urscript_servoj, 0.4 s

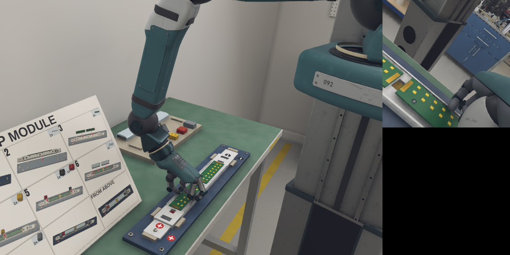R joints 69 85 84 50 -171, 162 -315 21, -10 -1 -100, -25 97 2, 18, tips 17 26 106, 17 72 107, 6 45 63. Torso joints 936. Base. Camera 778 182 606, -70 -57 -43, -66 75 9
servoj([1.1960, 1.4770, 1.4591, 0.8737, -2.9865])
rq_move(208)
set_thumb([0.017, 0.026, 0.106])
set_index([0.017, 0.072, 0.107])
set_middle([0.006, 0.045, 0.063])
set_torso([0.936])
set_base([0.000, 0.000, 0.0000])

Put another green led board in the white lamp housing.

servoj([1.1962, 1.4781, 1.4576, 0.8749, -2.9863])
rq_move(197)
set_thumb([0.017, 0.022, 0.106])
set_index([0.017, 0.075, 0.107])
